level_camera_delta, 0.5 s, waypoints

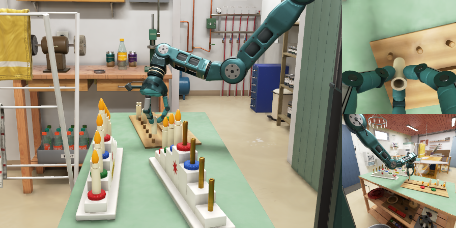R -59 385 1383, 0 100 0, 49 0 87, 15, tips 0 -15 152, 14 8 152, -15 8 151. Base. Camera 479, 0 25 97, 100 -1 0

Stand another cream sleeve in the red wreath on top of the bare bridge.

R500400440500500500486t500512494i485492491m515491492 B500500500
